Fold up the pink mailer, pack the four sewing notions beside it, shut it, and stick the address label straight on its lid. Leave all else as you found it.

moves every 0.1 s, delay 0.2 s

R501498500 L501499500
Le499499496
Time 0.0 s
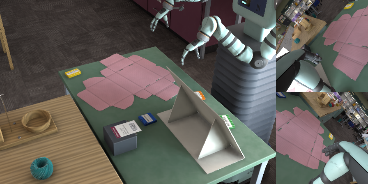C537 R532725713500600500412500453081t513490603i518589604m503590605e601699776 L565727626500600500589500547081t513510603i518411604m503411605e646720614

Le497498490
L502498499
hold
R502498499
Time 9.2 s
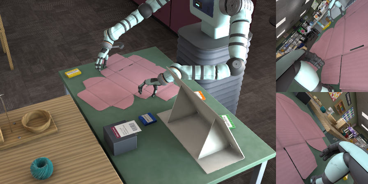C537 R449771677488597477455474414048t510511604i518571605m503571605e511719761 L511770616475597503596525487051t508493604i518430606m503430605e617725606

R517503514t505491500 L507503506t509503500
R519503515t504490500 L508503507t508505500
R520503517 L508502508t507506500
R521503520t503490500 L508502509t506506500
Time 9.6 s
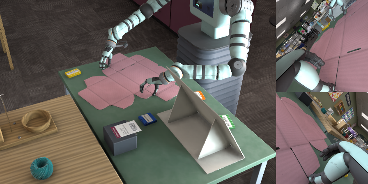C537 R454770680488597477455474414047t513511605i518571605m503571605e513722767 L513771618475597503596525487047t512489605i518430606m503430605e619726607

R522503521 L507502511t505506500
R522504522t502491499 L507503512t504506500
R522504522t501491499 L507503513
R522504523 L508503514t503506500
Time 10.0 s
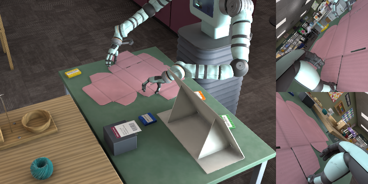C537 R463770688488597477455474414050t515508605i518571605m503571605e518726779 L516770621475597503596526487049t515491604i518430606m503430605e622727608

R522504523t500491500 L508503514t503506500
R522504523 L507503514t502506500
R521504522 L507503514t502506500
R520504521t500492499e518503521 L507503515
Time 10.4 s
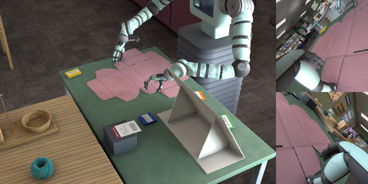C537 R473770699488597477455474414051t514508604i518571605m503571605e526728793 L520770627475597503596526487049t514491604i518430606m503430605e625730611

R519504520e518503520 L507503515t503507500
R517504520t500491499e516500519 L507503514
R515503518t500491500e514499518 L506502513t503507500
R511503515t499490500 L506503513
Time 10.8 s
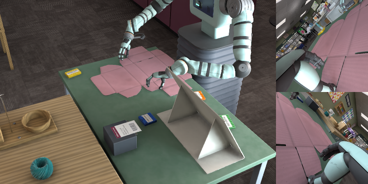C537 R480770707488597477455474414050t514508604i518571605m503571605e531728800 L522770632475597503596526487050t513492604i518430606m503430605e627732613

R508503512 L506503512
R506503511 L506503511
R506503511 L505503511
R505503510t500491500 L505503510t505505501
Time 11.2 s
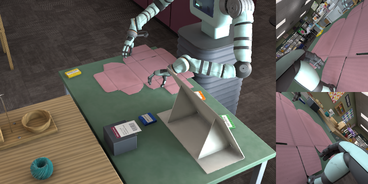C537 R485770713488597477455474414050t513508604i518571605m503571605e536727807 L524770637475597503596526487051t511493604i518430606m503430605e629735617

R504503508 L504503508
R503503505t500492500 L503503506t506505501
Lt507505500
hold
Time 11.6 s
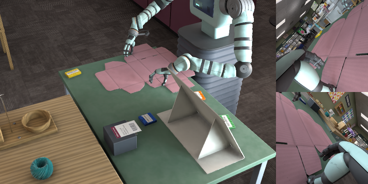C537 R486770716488597477455474414050t513508604i518571605m503571605e537726809 L526770640475597503596526487050t511492605i518430606m503430605e630736618

Lt508505500
Lt508505500
R500503501 L500503501
R499503500 L499503500t508504500 B498499500
R498503499t499491500 L498503499t508504500 B496499500
R498503499 L498503499 B495499500
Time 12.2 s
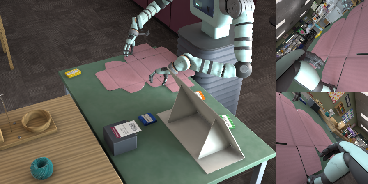C537 R486770716488597477455474414050t513508604i518571605m503571605e537726809 L526770640475597503596525487051t512493605i518430606m503430605e630736618

R497503498 L497503498t508503500 B494498500
R496503496 L495503496 B493498500
R495503495 L494503496 B492498500
R494504495t498491499 L493503495t506503500 B490497500
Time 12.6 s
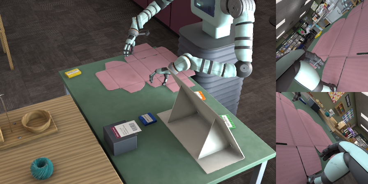C537 R486770716488597477455474414049t513509605i518571605m503571605e537726810 L526770640475597503596525487051t513493604i518430606m503430605e631735619

R493504494 L492503494 B489497500
R492503494 L492503494 B489497500
R491503492 L491503493t505502500 B488497500
R490503491 L490503492 B486496500
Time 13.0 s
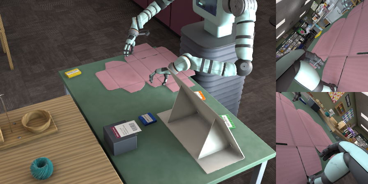C537 R486771716488597477455474414049t513509604i518571605m503571605e538726809 L526770640475597503596525487051t514493604i518430606m503430605e631734621

R490503492 L490503492 B486496500
R490503492 L489503492t504502501 B486496500
R489503491t499492500 L489503491 B485496500
R489503490t499493500 L489503490 B484496500
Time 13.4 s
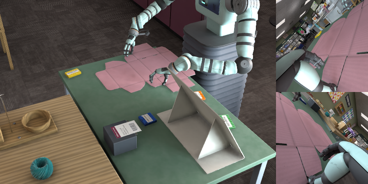C537 R486770716488597477455474414050t513508604i518571605m503571605e538727809 L526770640475597503596525487051t514493604i518430606m503430605e631732622

R489503490 L488503490t503502500 B484496500
R489503490t499493500 L488503490 B484495500
R489503490 L488503490 B484495500
R488503491t500493500 L488503491t503502500 B484496500
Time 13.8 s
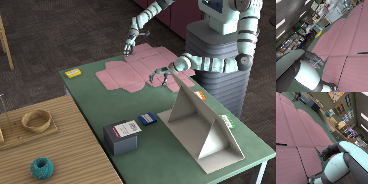C537 R487770716488597477455474414050t512509604i518571605m503571605e540726808 L526770640475597504596525487050t514492605i518430606m503430605e631729625

R489503491 L489503491t503502500 B484496500
R490503490 L489503490 B485496500
R490503491 L489503490 B486496500
R490503491 L490503491t503502501 B486496500
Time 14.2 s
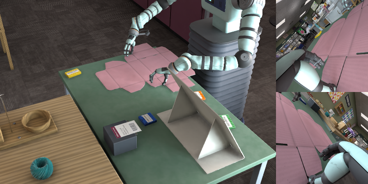C537 R487771717488597477455474414049t512509604i518571605m503571605e541725807 L526770641475597504596525487050t513492604i518430606m503430605e632727628

R490503491 L490503492 B486496500
R491503492 L491503492t502502501 B487496500
R492503493 L492503492 B488497500
R493503494t500492500 L492503493 B489497500
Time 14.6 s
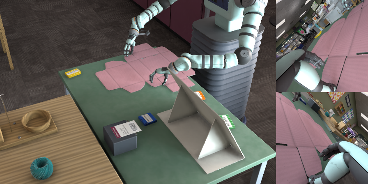C537 R487770717488597477455474414049t512509604i518571605m503571605e542724806 L526770641475597504596525487050t513492605i518430606m503430605e631724631

R494503494 L493503494 B490497500
R494503495 L494503495t502503500 B491498500
R495503496t501491500 L494503496 B493498500
R497503497 L496503497 B494498500
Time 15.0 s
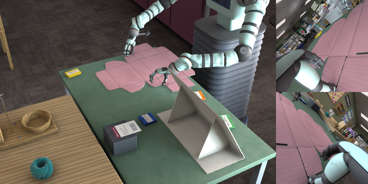C537 R487771717488597477455474414049t512510604i518571605m503571605e544723805 L527770641475597503596525487049t513491605i518430606m503430605e631722634

R497503498 L497503498 B495499500
R498503499t501491500 L498503499t502503500 B496499500
R500503499 L499503499t503503499
Lt503504499
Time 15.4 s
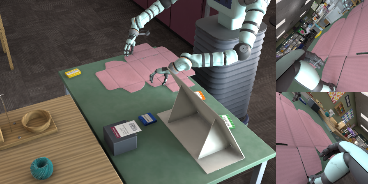C537 R487770717488597477455474414049t513510604i518571605m503571605e545723804 L527770641475597503596525487049t512491605i518430606m503430605e631721636

Rt501491500
Rt501491500
Rt501491500
hold
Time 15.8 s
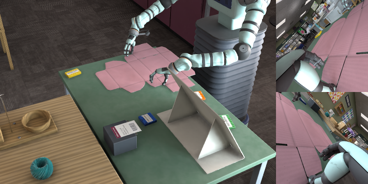C537 R487770717488597477455474414050t513509604i518571605m503571605e545722804 L526771641475597503596526487050t513492604i518430606m503430605e631721637

Lt502504501
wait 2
R504501501 L505501502500500500500
R509503502 L510502504
R517504507t502492500 L517503508
R524504512 L523503511
R527504515t504492500 L526502513
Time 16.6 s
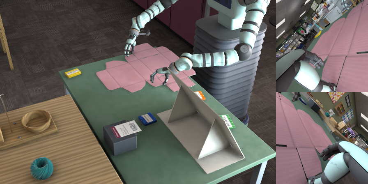C537 R489770717488597477455474414051t511508604i518571605m503571605e547724807 L529771642475597503596525487048t513490604i518430606m503430605e635722636

R527504515 L525502515t501507500
R524504513 L522503513t501507500
R519504510 L517503509t501507500
R511504506t504493499 L510503505t501508500
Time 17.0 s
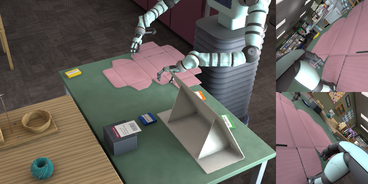C537 R498770722488597477455474414051t512507605i518571605m503571605e551726814 L538770646475597503596525487048t513490604i518430606m503430605e643725636

hold
Rt504493500
Lt501509500
R502502501499499500500t505490500i500503500m500503500 L502500503500501500500t501512500i500498500m500497500
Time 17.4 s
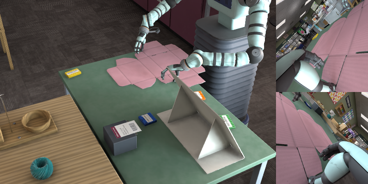C537 R503770725488597477455474414051t512508604i518571605m503571605e554728818 L542771649475597503596525487048t513490604i518430606m503430605e648726636

R497496502495494502500t505485499i500507500m500507500 L505490512498506499500t502519499i500492500m500492500
R493490504489489504500t505484499 L508479523497511499500t502524496i500487500m500487500
R493490506486485505500t502488498e489483512 L511482536496517498500t501514497i500487500m500487500
R495493506485484505500t497502500e504503501 L514491545494521497500t499502500i500492499
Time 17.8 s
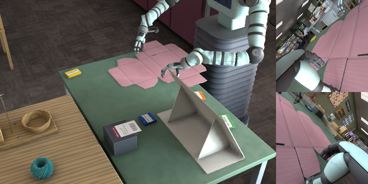C537 R501769725488594469464467413068t517496604i518577605m503577605e551723821 L544767654476597503595524478073t514508604i518422606m503422606e648724634

R496495504483483506500t496507501 L516496549493523497500t499496502
R498497503482482507500t496507501 L517498550493525496500t499495502
R499498502482482507500 L516499550494525496500
R498498502483482507500 L515499550494525496500
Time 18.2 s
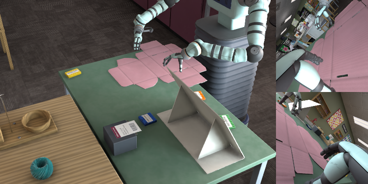C537 R499767726492583445490444418066t514499604i518578605m503578605e555729817 L551765674481598499583515446081t513510604i518417606m503414605e644722633

R497498502483481507500 L516498551493525496500
R498499501484482506500 L516499550493525496500
R500499500490489504500 L513508541495520496500
R501499499497496501500 L510517529497514497500
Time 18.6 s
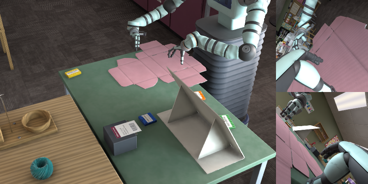C537 R498766727501568426514427433063t513502604i518578605m503578605e554731807 L556765693485599495562506421080t513508604i518417606m503414605e637721634

Rt499497500 L506519516498508498500e495510513
R502499500500499500500e500500493 L503516506
Rt499497500e500501494 L502509501
R502500498t500497500 L501504499500500500500i500496499
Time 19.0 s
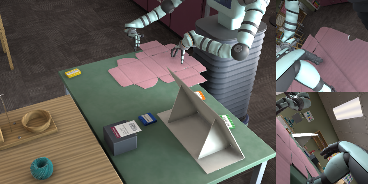C537 R498765726504563422520423439063t513502604i518578605m503578605e550728800 L560772703488599493546499411080t513508604i518417606m503414605e630723639

R505500491t501496500
R509499484e508506491
R512498480
R512498480 L500500499
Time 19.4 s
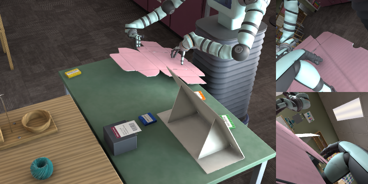C537 R499765724505563422521423439063t511502605i518578605m503578605e551729798 L560773704487599494546500411081t513508604i518414605m503414605e631724640

R508498487t502496499 L498492495
R503499495 L494482489m501500501
Rt502497500 L488484481
Rt502498500 L484492473
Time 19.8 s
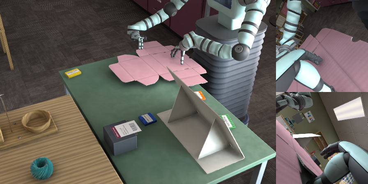C537 R503765717505563422520423439066t512500604i518578605m503578605e554732795 L558770701488599493546500411081t513508604i518413605m504413605e630722638

L483498470
L482499469m499500499
Rt502498500 L484501473
L487505478
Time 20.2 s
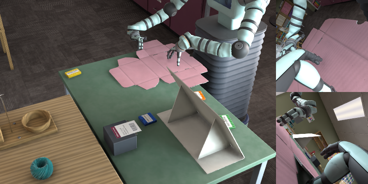C537 R503765717505563422521423439065t512500605i518578605m503578605e554732795 L552768690488599493546500411081t513508604i518413605m504413606e628718635

L493510487
L498512496
L501508500
Rt502499499 L502504500
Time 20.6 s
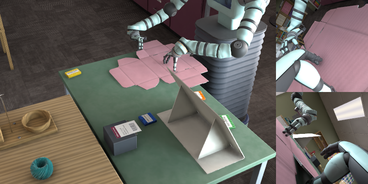C537 R503765717505563422521423439065t512500605i518578605m503578605e554732795 L547772682488599494546500411081t513508604i518413605m503413605e626716635

L501504500m501500501
Li501501500
Rt502499500
Lm501500502
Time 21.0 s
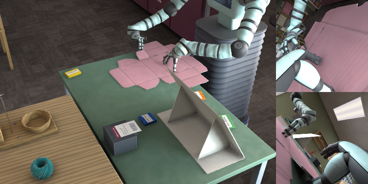C537 R503765717505563422521423439065t513500604i518578605m503578605e554732795 L547772683487599494546501411081t512508604i517413605m503413604e627717636

R503497497502499501500
R508495491506497504500 Lm501499502
R510493487510495507500
R510490487513495510500t501501501 Lt501499500
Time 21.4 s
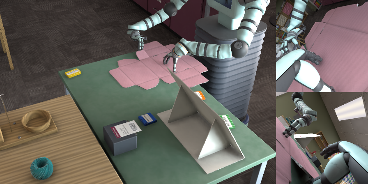C537 R504765716505565424522425437066t514499604i518578605m503578605e554732795 L546772683487599495546501411081t513508604i518413605m503414605e627717636

R509488488515496512500t501502501
R510489488515496513500t500504501
R510491488514497514500t499504500i500498500m500499500
R510493488514497514500t499509501i500494501m500497500 Lm501498500
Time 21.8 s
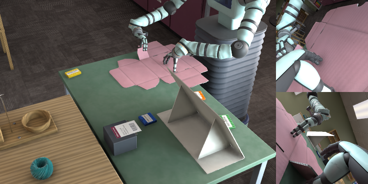C537 R508761711498579439538444426067t514499605i518578605m503578605e553731799 L546772683487599495546502411081t513508604i518413605m504414606e627717636

R510495487514498515500t500515500i500490500m500495500 Lt500498500
R510497487514499515500t501522499i500486500m500493500
R511498485514499513500t500515499i500491500m500495500 Lt500498501
R512499481512499509500t499493499i500506500m500501500 Lt500498501
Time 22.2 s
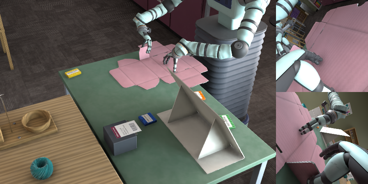C537 R511760706480588458550472418051t513509605i518570606m504574605e550728801 L546772682487599495546502411081t513508603i518413605m504413605e627717636

R513503478509500505500t499489500i500506500m500499500 Li499500500
R513508477t499488499 Lt500498500m500498501
R513513479501500501500m500499500
R511518482
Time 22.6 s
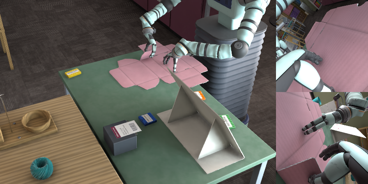C537 R517762697470591472552492415052t513506604i518570606m504571605e547725793 L547772682487599495547501412081t513508604i518413605m504413605e627717636

R508517488 Li500501501
R504508495t500502500 Lt501497500m501499501
R499496504t500503501 Lt501496500
R493482514t500503501
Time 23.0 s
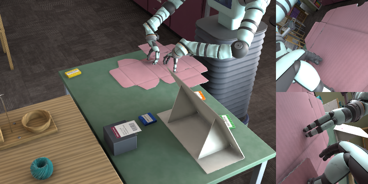C537 R520768691469591472553492415055t512503604i518570606m504571605e549727788 L547772682487599495546501411081t512508603i517413605m503413605e627717636

R488474520t501503501 Lt501495501
R487471522t501503500 Lt501496501i500502500
R488470520
R491467516 Lm500500501
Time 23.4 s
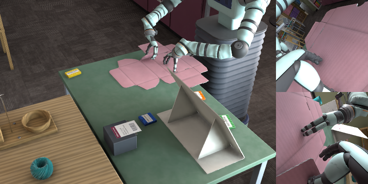C537 R517760697469591472553492415051t512506605i518570606m504571605e547725792 L547772682487599494546501411081t513506603i517413605m503413605e627717636

R494471511
R497485505
hold
R500499500 Li501502501
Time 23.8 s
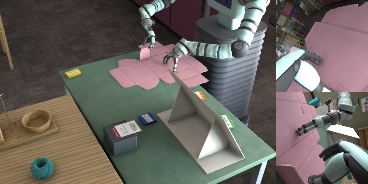C537 R513748703469591472553492415049t513508604i518570606m504571605e542720799 L547772682487599494546501411080t513506604i517415605m503413605e627717636

Li501503501
Li500504501
Li500505501m501500500
hold
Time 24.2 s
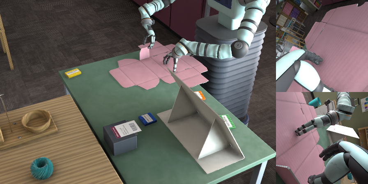C537 R513748703469591472553492415049t513508604i518570606m504571605e542719799 L547772683487599494546501411079t513506604i518415605m503414605e627717636

Li500505501
Li500506501
Lt502497500i500507501
Li500508502m501499500
hold
Li500509502
Li500510502
Lm500499500
hold
Li500510502m499500500
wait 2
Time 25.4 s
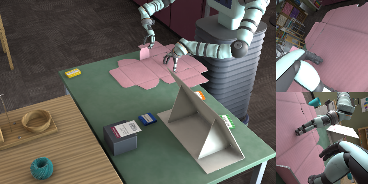C537 R513748703469591472553492415049t513508604i518570606m504571605e542719799 L546772683487599495546501411077t513505603i517417606m503413605e627717636

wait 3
Lt501499500
Li500509501
hold
hold
Li500509502
hold
Li500510502
hold
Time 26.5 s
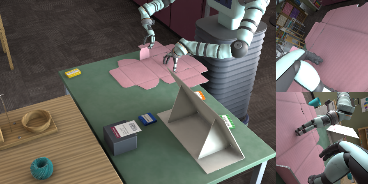C537 R513748703469591472553492415049t513508604i518570606m504571605e542719799 L546772683487599495546501411078t513505603i517417606m503413605e627717636

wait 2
Li500509502
hold
Li501509501
Li501508501
Li501507501
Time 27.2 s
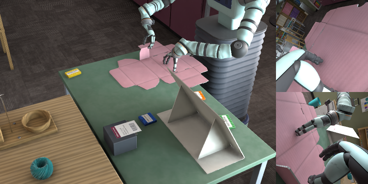C537 R513748703469591472553492415049t513508604i518570606m504571605e542719799 L546772683487599495546501411077t513505603i517417606m503413605e627717636

Li501507501
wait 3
Li500508502
R504499504499501499500t500502500i500498500m500497500 Li500509502
R516499520493505495500t500505500i500497500m500498500 L500505499t500499500
R529500536488510492500t500502500i500498500m500498500 L498505499498501499500
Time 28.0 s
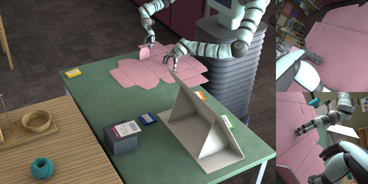C537 R514748703469591472553491415049t513508604i518570606m504571605e542719800 L546772683487599495546501411077t513504603i518417606m503413605e627717636

R535500543486512491500t500505500i500497500m500498500e542525555 L496505499498502500500
R537501542485512490500t500499500i500501500m500499500e551524552 L494505498
R539505538484513489500i500501500e559522547 L493506497498501499500t499503501
R543508531484513489500e568520540 L493506497498501499500t499504501i498506501
